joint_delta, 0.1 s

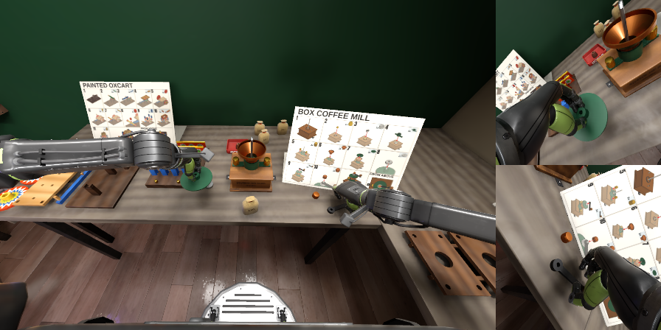R joints 91 79 -121 125 -153 47 -130, 417 -350 19, 11 -30 -95, 94 34 0, 16, tips 17 25 107, 17 69 108, 6 44 74, -10 40 66, -21 39 60. L joints 102 53 -106 127 54 -72 81, 455 177 139, 0 1 -100, -100 1 0, 15, tips 14 -30 124, 24 -62 125, 6 -60 124, -10 -41 57, -22 -41 51. Torso joints 368. Base. Head 0 47. Camera 102 0 557, 69 0 -73, 0 -100 0

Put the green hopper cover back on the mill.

R500501500500499499500499t500500500i500500499m500499500r500500500l500500500 L544426524449570475500485t503480494i498512496m500506498r500498499l500500500 B500500500
